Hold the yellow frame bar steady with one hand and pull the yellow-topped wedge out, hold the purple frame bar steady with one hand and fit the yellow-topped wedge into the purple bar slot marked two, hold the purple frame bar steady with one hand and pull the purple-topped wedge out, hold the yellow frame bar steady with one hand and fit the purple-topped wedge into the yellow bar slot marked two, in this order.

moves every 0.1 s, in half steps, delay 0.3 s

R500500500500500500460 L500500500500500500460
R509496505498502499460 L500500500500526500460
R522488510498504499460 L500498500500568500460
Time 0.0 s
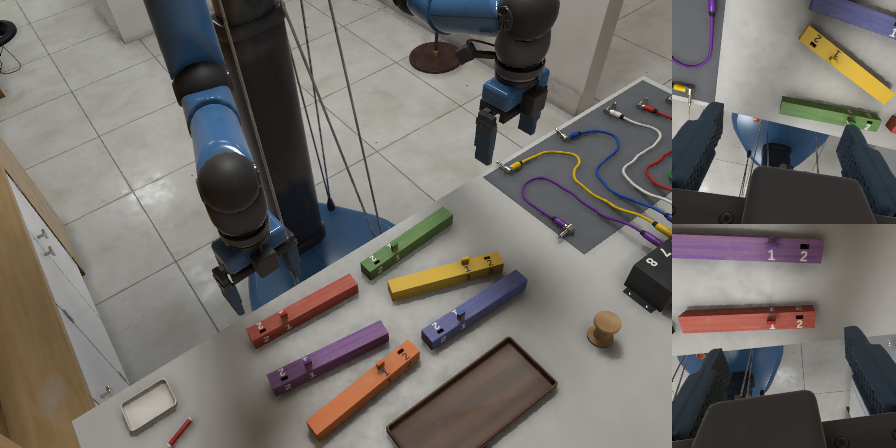C549 R457676369500600500422500438094e432633443 L555658421500600500422500438094e526623492

R536482518497504497500 L501494498496574501500
R549476524495506496460 L500490492491552504500
R557472526495508496460 L501488490486538505460
R559472527495508496470 L501486488486532505474
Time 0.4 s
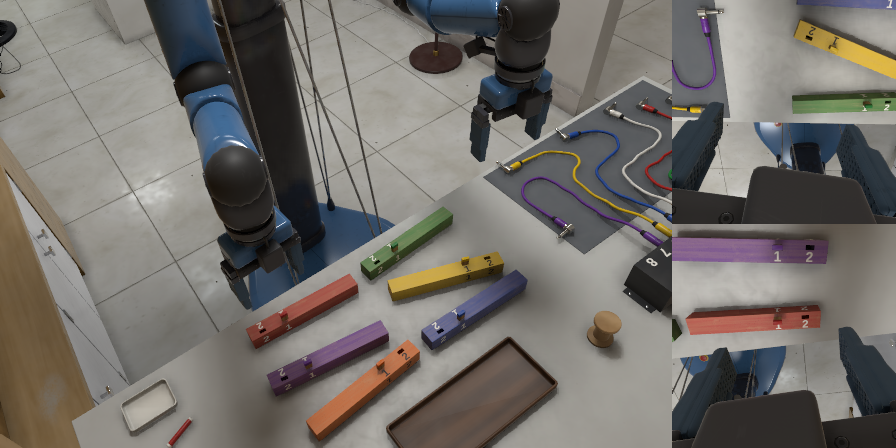C549 R460675370500600499420500439078e432633444 L555658421500600500406500465087e526623492

R559474527493508496500 L501484488486530505500
R557474526493508496500 L502484486486530505500
R557472526495508496500 L499486487486532505500
R557472526495508496500 L499484487486532505500
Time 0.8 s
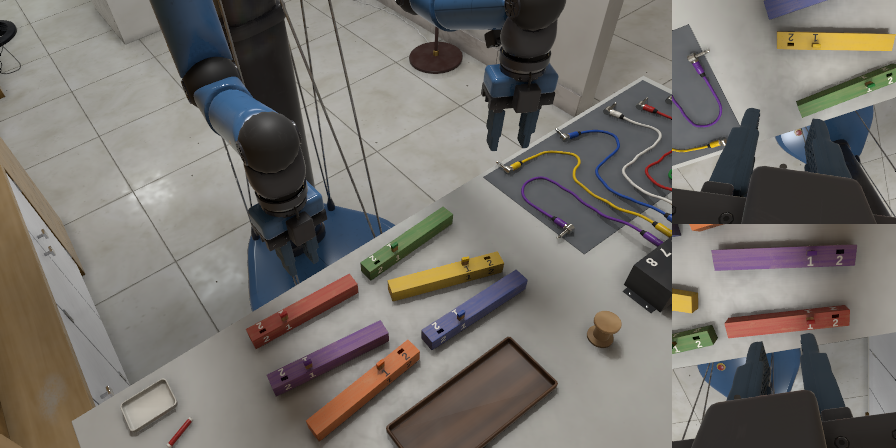C549 R473669376503600494417499444027e435634447 L555655419495599491400495495040e527623493

R557472526495508496500 L501484488486530505500
R559472527495508496500 L501484490486530505500
R559472527493508496500 L499486489486532506500
R557472526493510496500 L499484489486532506500
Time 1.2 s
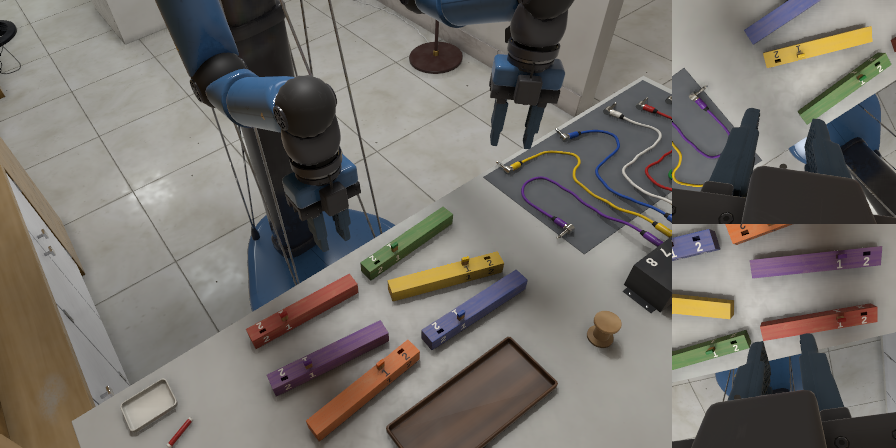C549 R485663382504599489414498449027e438633448 L555652416488598482402492520040e529623493

R557472526495508495500 L499484489486530505500
R557472526495508495500 L499484489486530505500
R557472526493508496500 L499484489486532505500
R557474526493508496500 L501484490486532505500
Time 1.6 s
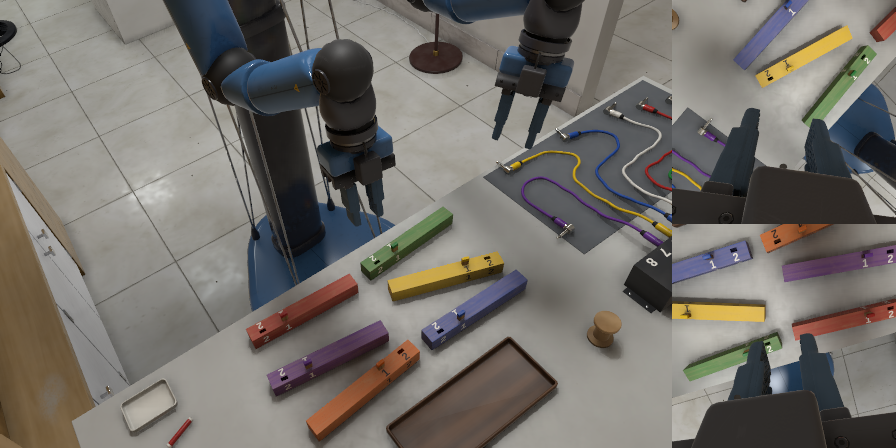C549 R498657388506598483410498456027e443633449 L555648413479595476410491543040e531622493

R557472526495508496500 L501484490486530505500
R559472527493508496500 L499484489486530505500
R559472527493508494500 L498484491486532505500
R557472526493508494500 L498484491486532506500
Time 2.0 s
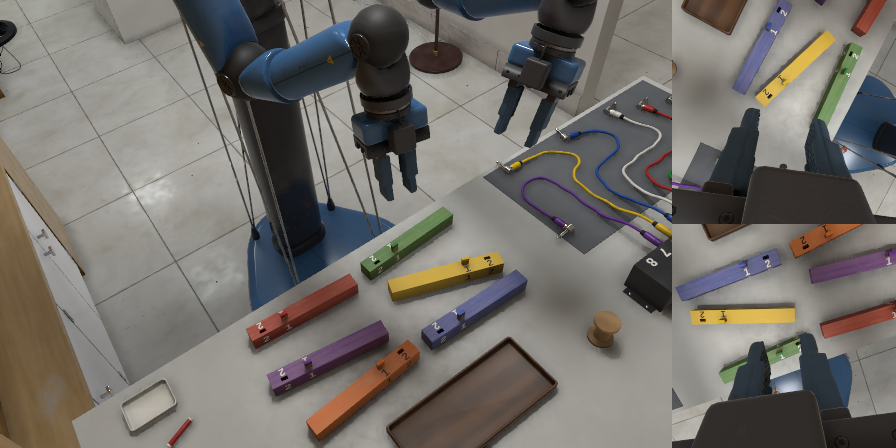C549 R511651393508597478408499462027e450631449 L555645411469591472424494565040e534620491

R555472525493508496500 L498484491486532506500
R555474525495508496500 L498484491486530505500
R557472526495508496500 L501484490484530504500
R557470526495508496500 L500484492486532505500
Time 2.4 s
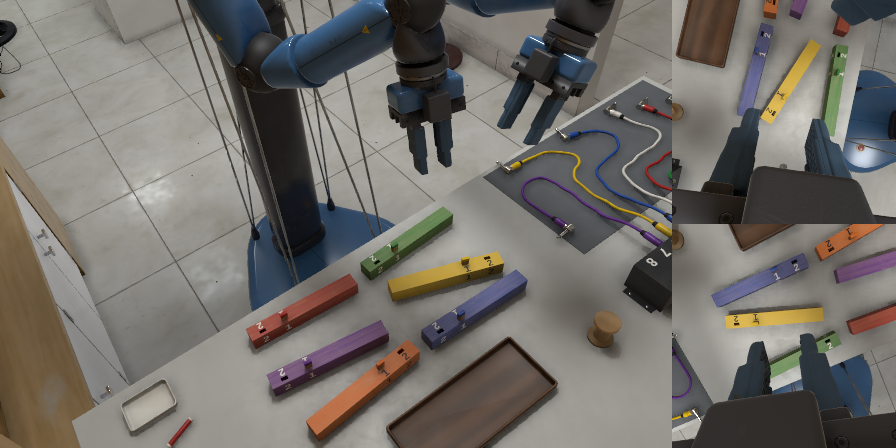C549 R524644399509596472405500468027e457628450 L555642409459587472442499581040e538617489

R549476524495506496500 L500486494488526505500
R535482516496504499500 L499490496491518504500
R518490509 L499494498496512501500
R505494504500502500500
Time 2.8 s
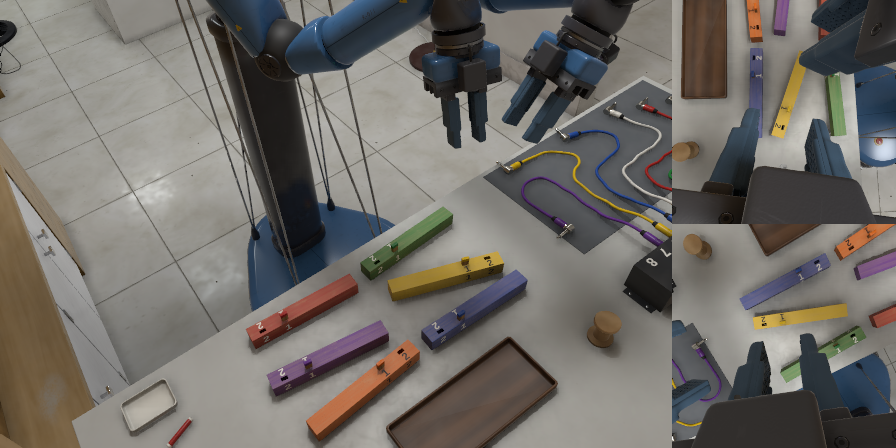C549 R537638404510594467404501474027e467624451 L555638406449582474463507593040e541613486

hold
hold
hold
R502502501 L500502500
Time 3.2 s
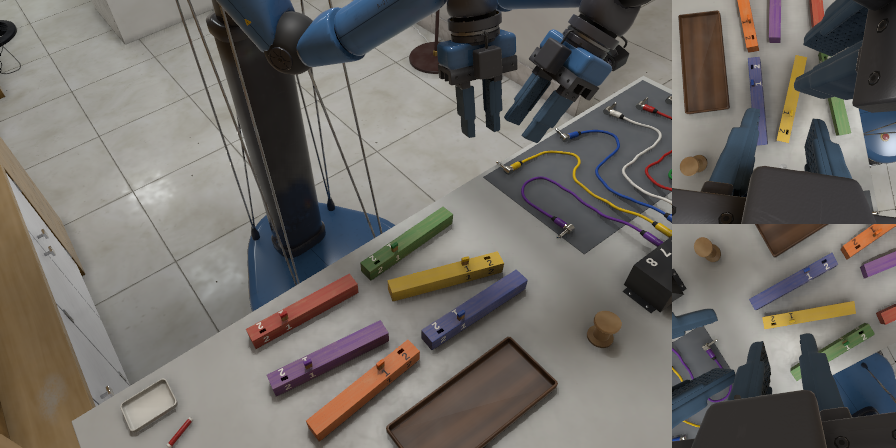C549 R541637406509594466403500476027e471621451 L555637406446581475470509595040e543611485

R502510501e500510500 L500508500e499510502
R499518502e500520500 L500518500e499520502
R498526501e500530500 L500526500e500530500
R500534500e500536500 L500534500e500536500
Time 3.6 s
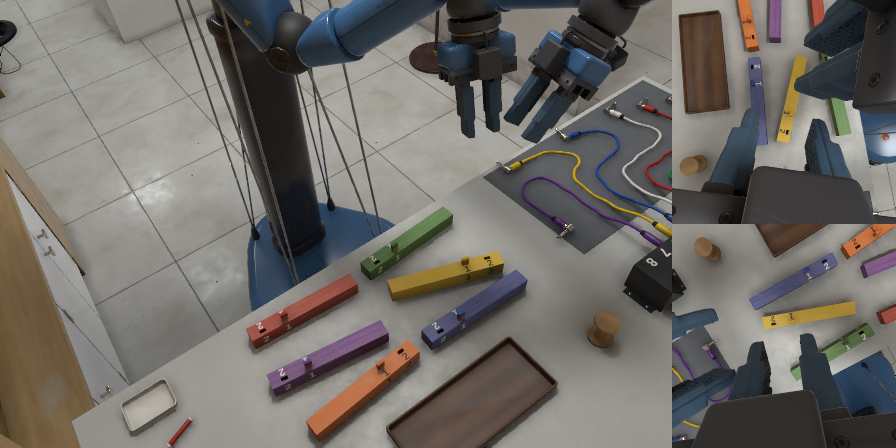C549 R541637406509594466403500476027e471621451 L555638406447581475469509595040e543611485

R500542500e498542499 L500542500e499542502
R500548500e496544501 L500548500e499544504
R500550500e496544501 L499550502e499544504
R500546500e496542501 L499546502e499544502
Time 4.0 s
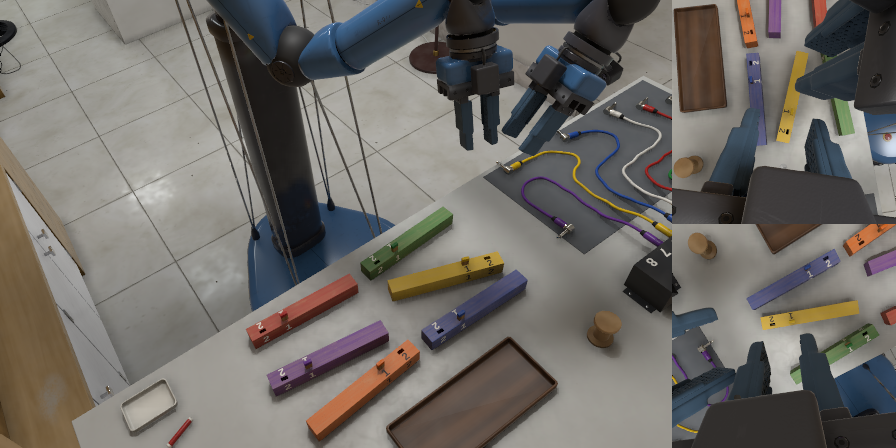C549 R541644406509594466403501476027e471628451 L555645406447581475469509595040e543617485

R500542500e498542499 L500542500e499542502
R500540500e498542499 L500540500e500542500
R500540500e500542500 L500540500e500542500
R500540500e498542499 L500540500e499542502
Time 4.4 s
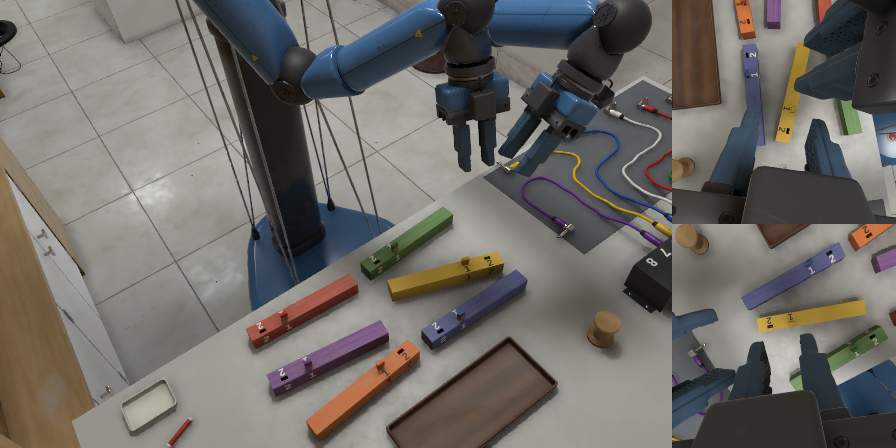C549 R541655406509594466403500476027e470637452 L555655406446581475469509595040e543627485

R500538500e500540500 L500538500e500542500
R500540500e498542499 L498540499e499542502
R499540502e500542500 L498540499e500542500
R498540501e498542499 L500540500e499542502
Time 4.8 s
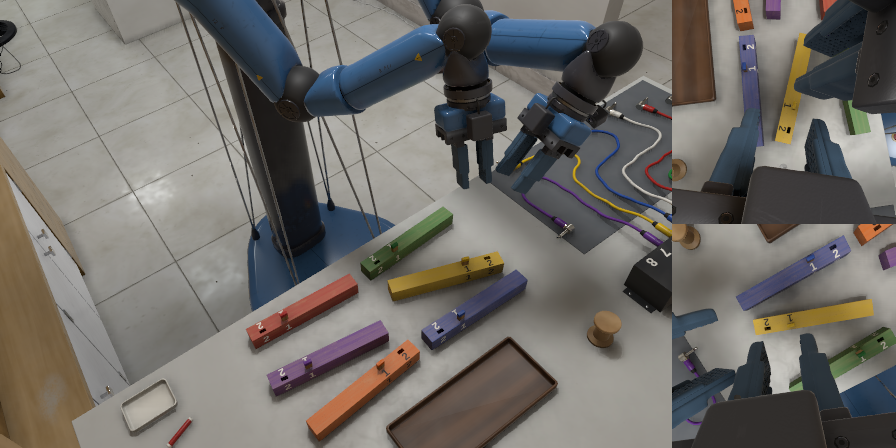C549 R541664406509594466403501476027e470646452 L555665406447581475469509595040e543636485

R500538500e500540500 L500538500e500542500
R500540500e500540500 L500540500e499542502
R500542500e498542499 L500540500e499542502
R500542500e498542499 L499542502e499542502
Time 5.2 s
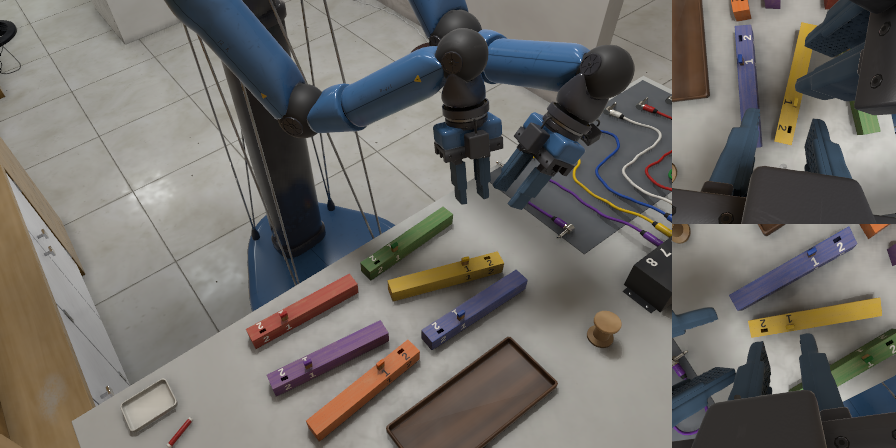C549 R540673406509594466403500476027e470656452 L555674406447581475469509595040e543645485

R500540500e500540500 L499540502e499542502
R500538500e500540500 L500538500e500540500
R499536502e500540500 L500538500e500540500
R499538502e500540500 L500538500e500540500
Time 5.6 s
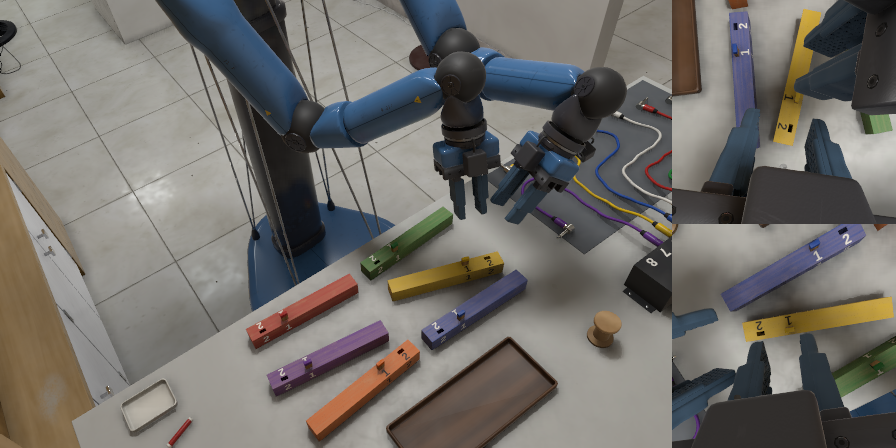C549 R541683406509594466403500476027e470665452 L555683406447581475469509595040e543655485

R500540500e498542499 L500540500e499542502
R498542499e498542499 L500542500e499542502
R500540500e498542499 L500540500e499542502
R500536500e500540500 L500536500e500542500
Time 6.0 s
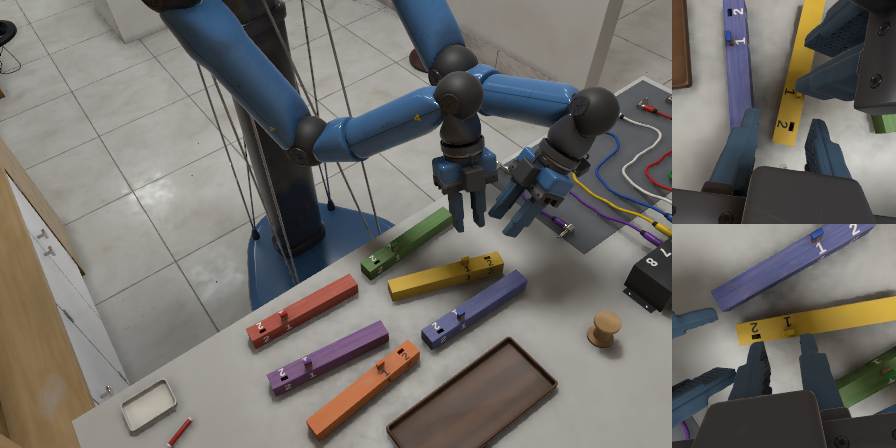C549 R541691406509594466403501476027e470674452 L555692406447581475469509595040e543663485

R500528500e504538499 L500528500e501540498
R500520500e502528499 L499520502e500530500
R499512502e500516500 L498512501e500516500
L498504499
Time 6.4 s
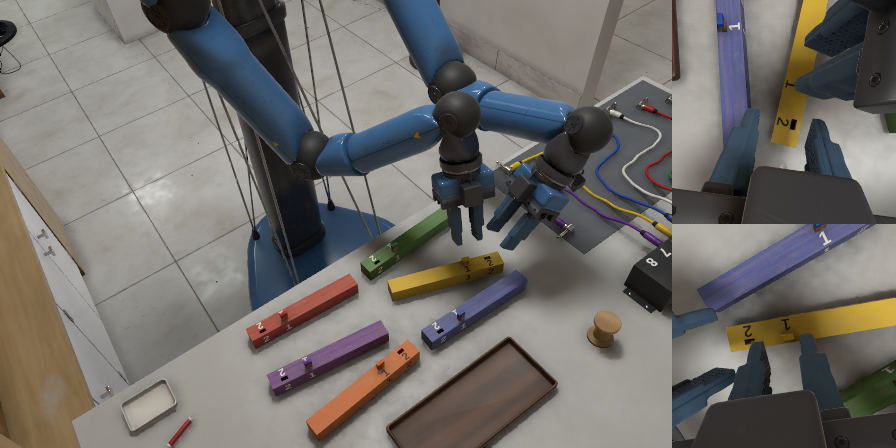C549 R541700406509594466403501476027e470683452 L555701406447581475469509595040e543673485

hold
hold
hold
R500514492 L493520502504504501500
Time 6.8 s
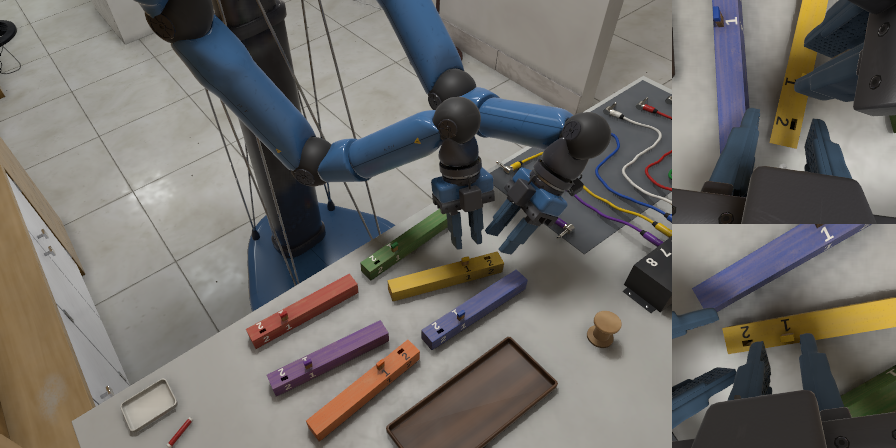C549 R541702406509594466403501476027e471687451 L555702406447581475469509595040e543677484

R502528486502500501500 L487538503510508503500
R501538488 L487550501512508503500
R500540492 L492552500510508503500
R501534496 L495548503506504502500
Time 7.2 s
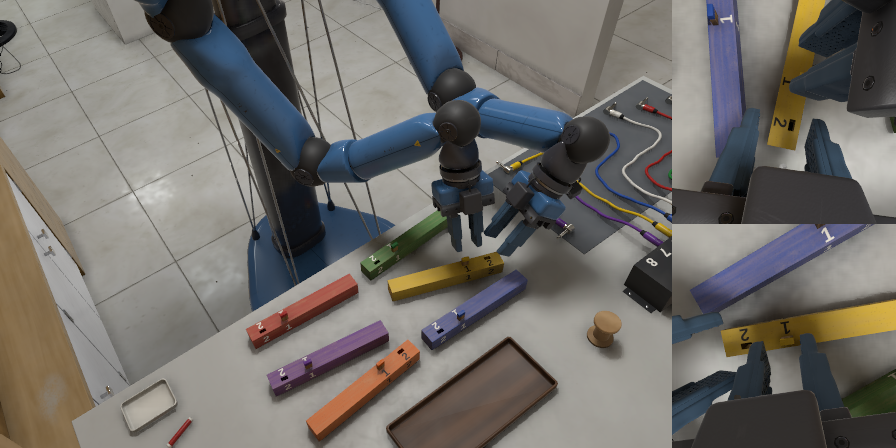C549 R541704405509594466403500476027e471687451 L554706406445581478471507596040e543677484

R500524500 L498536501502500501500
R499516502 L499522502
R499510502 L500512500
L500504500500500500500
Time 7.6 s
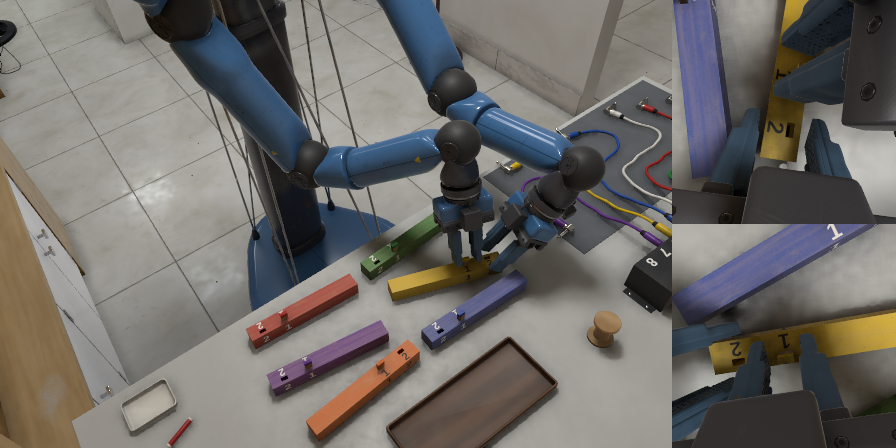C549 R541712403509594467403500476027e469688451 L552716406443581485475500597040e542675482

L500500500
R500498500500500500473 L500500500500500500461
hold
hold
R500500500
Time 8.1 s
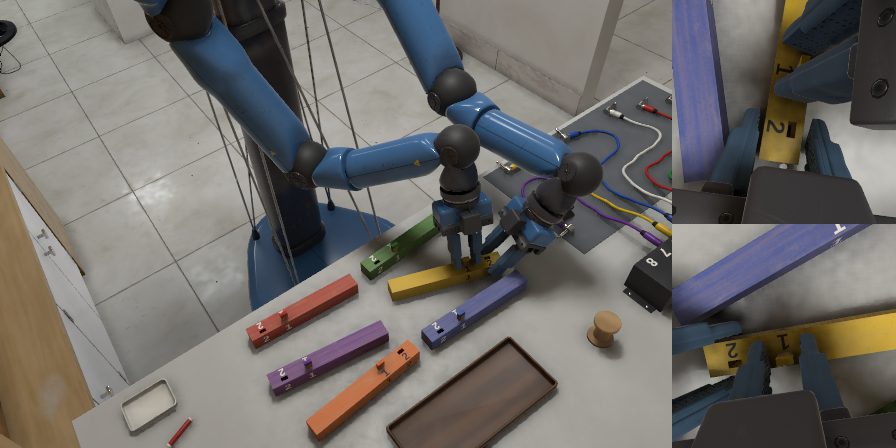C549 R541714404509594467403500476027e468689452 L552719406443581485475500597040e542675482

hold
hold
hold
L500508500
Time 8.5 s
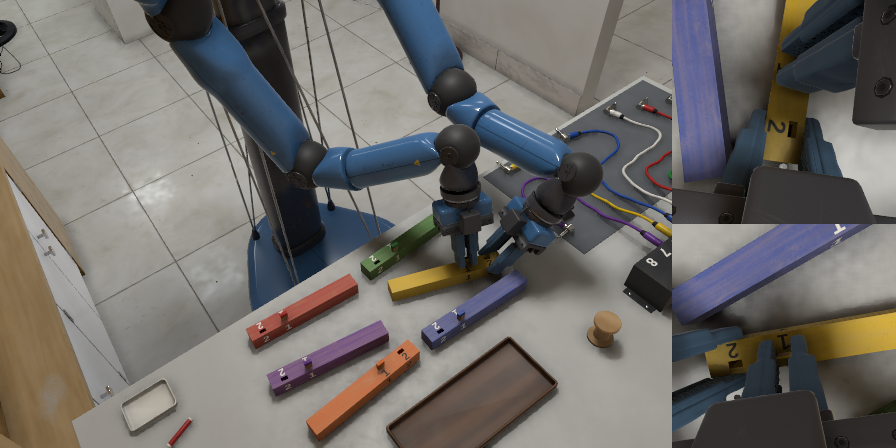C549 R541714404509594467403500476013e468689452 L552719406443581485475500597030e542675482

R500498500 L499518502
R500492500
R500484500 L499520502
R501476498
R500474500
R501476498 L500518500
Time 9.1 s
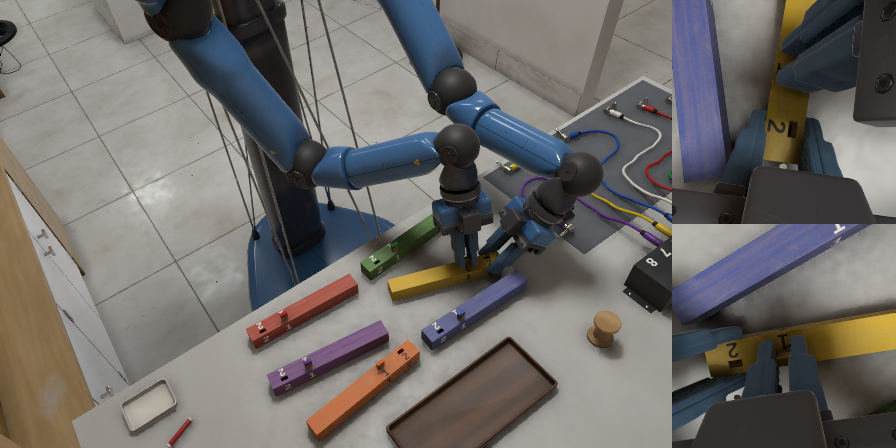C549 R541714404509594467403500476013e468689452 L552719406442580485476501597030e543675482

R503474497 L500514500
R503476497 L500508500
R502482499 L500502500
R500490500 L500500500
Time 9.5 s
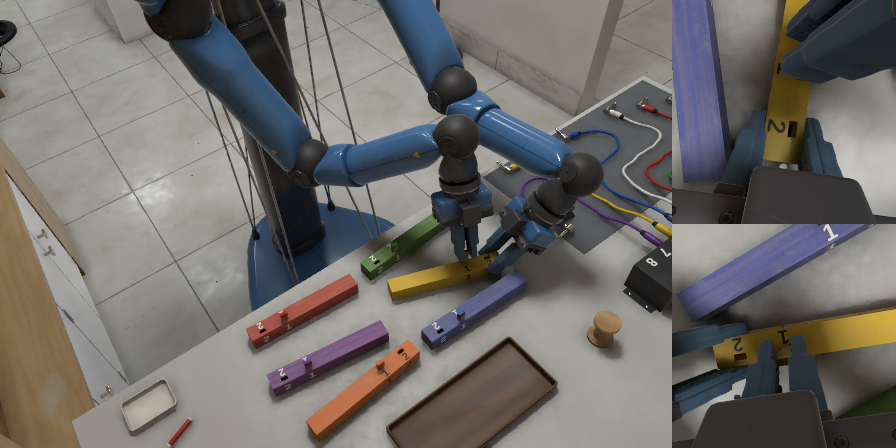C549 R541708404509594467403501476013e469688451 L552719406442580485476501597030e543674482

hold
R500498500
hold
L500500500501500498510
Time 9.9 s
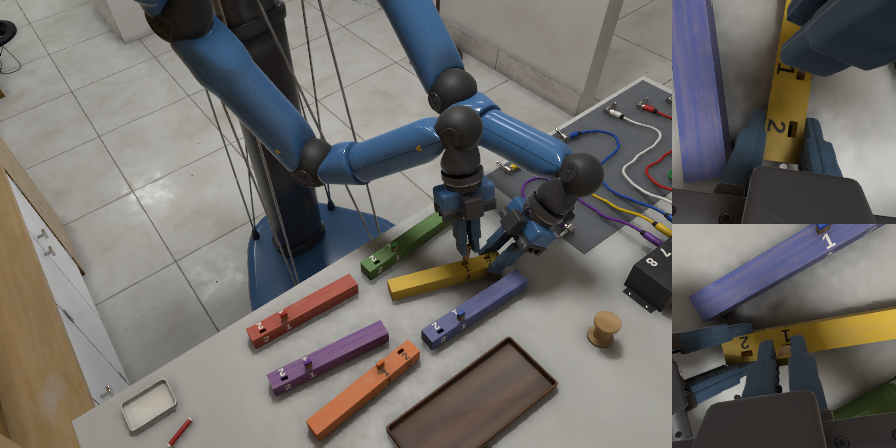C549 R541704404509594467403500476013e471687450 L552719406442580485476500597030e543675482

hold
hold
hold
hold
hold
